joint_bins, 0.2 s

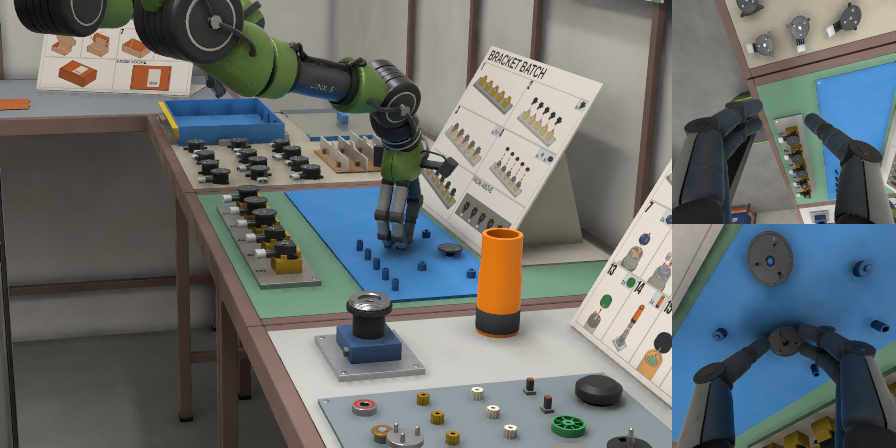R joints -26 10 65 23 -41 143, 513 18 827, 0 -1 -100, -64 -77 0, 30, tips 0 -24 145, 12 24 147, -12 23 146. L joints 48 -16 121 36 -87 117, 332 401 991, 0 0 -100, 95 -32 0, 46, tips 0 32 145, 12 -31 147, -12 -32 147. Torso joints 792. Base. Camera 13 -1514 1311, 24 93 -28, 97 -25 2

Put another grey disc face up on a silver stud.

128 117 159 135 101 113 32 128 128 128 128 128 128 128 126 127 128 128 128 128 128 128 94 128 128 128 128 128 128 128 128 128 128 128 128 128
